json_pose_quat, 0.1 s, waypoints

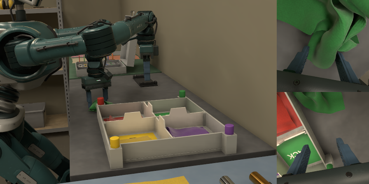R 483 -173 143, 0 1 -100, 16 99 1, 56. L 297 -60 13, 0 1 -100, -95 -32 0, 57. Base. Camera 232 -1376 401, 17 95 -25, 98 -19 -4
{"right": {"position": [0.483, -0.173, 0.143], "rotation": [0.002, 0.082, 0.997, 0.005], "gripper": 0.056}, "left": {"position": [0.297, -0.060, 0.013], "rotation": [0.004, -0.813, 0.582, 0.004], "gripper": 0.057}, "base": [0.000, 0.000, 0.000]}

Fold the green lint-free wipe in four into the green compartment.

{"right": {"position": [0.483, -0.162, 0.139], "rotation": [0.003, 0.001, 1.000, 0.007]}, "left": {"position": [0.298, -0.060, 0.010]}}
